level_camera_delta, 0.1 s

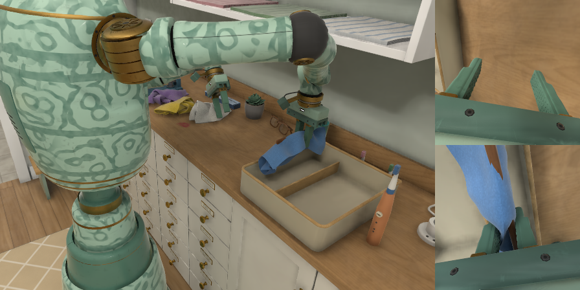R 264 472 869, 0 100 1, -57 0 82, 20. L 34 489 1104, 24 78 -57, -30 62 73, 70. Base. Camera 600, 2 49 87, 100 -3 0

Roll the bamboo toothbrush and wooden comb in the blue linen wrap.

R500500500500500500495 L500500500500500500500 B500500500
